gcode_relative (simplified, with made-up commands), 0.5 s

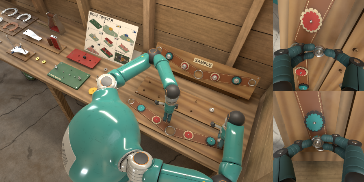R 553 -225 901, -1 0 -100, 76 65 -1, 21, tips 0 -22 131, 12 14 131, -12 16 131. L 366 14 907, -1 0 -100, 63 77 -1, 21, tips 0 22 129, 12 -16 131, -12 -17 131. Base. Camera 1 -492 1949, 20 57 -80, 93 -37 -3

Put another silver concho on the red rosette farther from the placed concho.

T1 G91 G1 X0.0 Y0.0 Z0.0 A0.0 B0.0 C0.0 S6.2
T2 G91 G1 X-26.5 Y7.9 Z-6.8 A-0.1 B0.4 C7.6 S6.2
